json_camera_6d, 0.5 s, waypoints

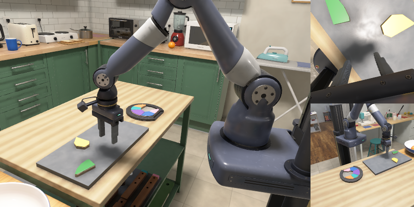R -169 118 791, -6 91 40, -78 -29 55, 56. Base. Camera 1306, 6 -92 -40
{"arm": {"position": [-0.169, 0.118, 0.791], "rotation": [-0.618, 0.281, -0.734, -0.784, -0.289, 0.549], "gripper": 0.056}, "base": [0.000, 0.000, 0.000]}

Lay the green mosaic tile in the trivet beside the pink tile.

{"arm": {"position": [-0.217, 0.168, 0.701], "rotation": [-0.667, 0.257, -0.699, -0.743, -0.302, 0.597], "gripper": 0.056}, "base": [0.000, 0.000, 0.000]}
